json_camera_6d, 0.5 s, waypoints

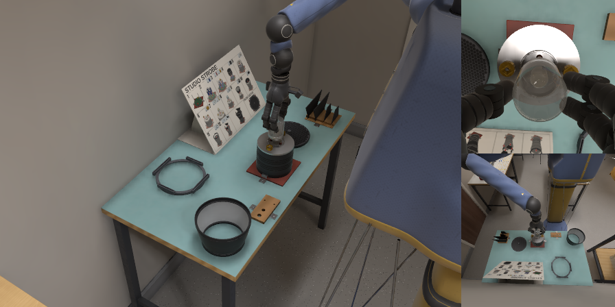R 169 -117 1816, 0 77 64, -52 55 -65, 48, tips 0 -35 176, 15 35 178, -15 35 178. Base. Camera 2070, 0 -76 -65
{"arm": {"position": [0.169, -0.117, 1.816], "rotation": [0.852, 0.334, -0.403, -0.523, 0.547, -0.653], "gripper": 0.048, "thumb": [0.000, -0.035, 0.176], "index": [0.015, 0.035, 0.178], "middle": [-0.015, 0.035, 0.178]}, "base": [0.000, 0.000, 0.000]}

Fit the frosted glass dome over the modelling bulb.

{"arm": {"position": [0.170, -0.108, 1.823], "rotation": [0.848, 0.344, -0.403, -0.530, 0.553, -0.643], "gripper": 0.033, "thumb": [0.000, -0.011, 0.169], "index": [0.015, 0.015, 0.173], "middle": [-0.015, 0.015, 0.173]}, "base": [0.000, 0.001, 0.000]}
